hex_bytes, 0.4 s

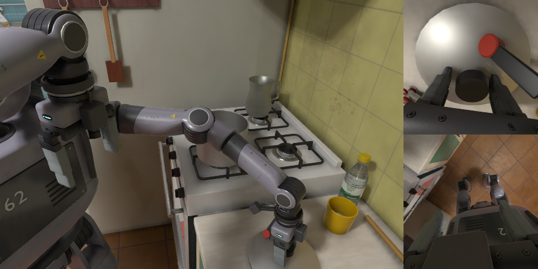R -191 286 373, 0 100 0, -44 0 -90, 94. L 237 670 463, 10 99 -8, 62 0 78, 62. Camera 708, 0 53 85, 100 -1 0

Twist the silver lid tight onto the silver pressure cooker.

8008008008008008000007FF7FB812800800800D28
